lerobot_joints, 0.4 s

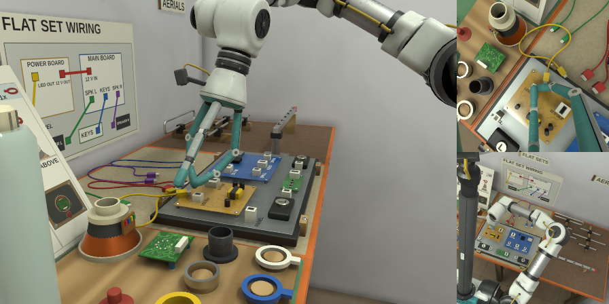R joints 143 18 -116 103 -69 53 -21, 566 120 803, 18 27 -95, 15 -96 -25, 92, tips 0 -138 177, 9 8 200, 7 -1 194. Torso joints 115. Base. Camera 321 669 1042, 32 -90 -29, -94 -33 1
{"j1.pos": 143.0, "j2.pos": 17.8, "j3.pos": -115.5, "j4.pos": 103.0, "j5.pos": -68.7, "j6.pos": 53.1, "j7.pos": -20.6, "grip.pos": 52, "thumb_x.pos": 0.0, "thumb_y.pos": -138.1, "thumb_z.pos": 177.0, "index_x.pos": 9.1, "index_y.pos": 7.9, "index_z.pos": 200.3, "middle_x.pos": 6.7, "middle_y.pos": -1.3, "middle_z.pos": 193.8, "t1.pos": 114.8, "forward.pos": 0.0, "left.pos": 0.0, "turn_left.pos": 0.0}

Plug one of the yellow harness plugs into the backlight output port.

{"j1.pos": 142.9, "j2.pos": 17.8, "j3.pos": -115.5, "j4.pos": 103.0, "j5.pos": -68.6, "j6.pos": 53.1, "j7.pos": -20.6, "grip.pos": 59, "thumb_x.pos": 0.0, "thumb_y.pos": -138.2, "thumb_z.pos": 176.9, "index_x.pos": 17.6, "index_y.pos": 9.7, "index_z.pos": 199.4, "middle_x.pos": -15.4, "middle_y.pos": 9.0, "middle_z.pos": 199.3, "t1.pos": 114.7, "forward.pos": 0.0, "left.pos": 0.0, "turn_left.pos": 0.0}
